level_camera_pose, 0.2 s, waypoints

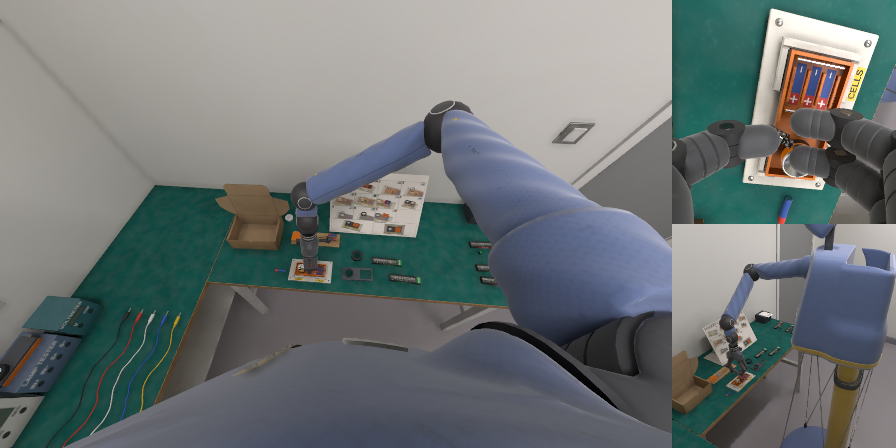R -106 878 417, -3 99 -10, 6 -9 -99, 7, tips 0 -15 158, 15 14 159, -15 15 160. Base. Head -5 55. Camera 934, 0 82 57, 100 0 0
R473719354497599490506491401007t500500500i500500500m500500500 B500500500 E500500

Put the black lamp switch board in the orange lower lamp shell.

R472723347498599488530489405006t500501500m500498499
